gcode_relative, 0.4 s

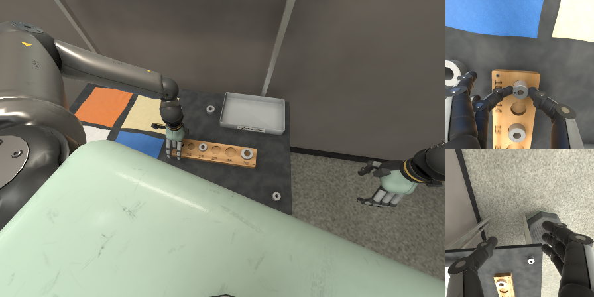R 416 -360 193, -1 0 -100, -97 -24 1, 77, tips 0 -48 145, 23 46 147, 0 47 147, -23 46 147. L 372 362 53, -3 12 -99, 97 23 0, 22, tips 0 22 145, 23 -78 145, 0 -18 146, -23 -78 145. Base. Camera 112 25 736, 41 17 -90, 39 -92 0

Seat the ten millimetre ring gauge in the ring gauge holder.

T1 G91 G1 X0.0 Y0.0 Z0.0 A0.0 B0.0 C0.0 S76.7
T2 G91 G1 X-0.1 Y2.0 Z-0.1 A-3.7 B-1.1 C0.0 S7.8
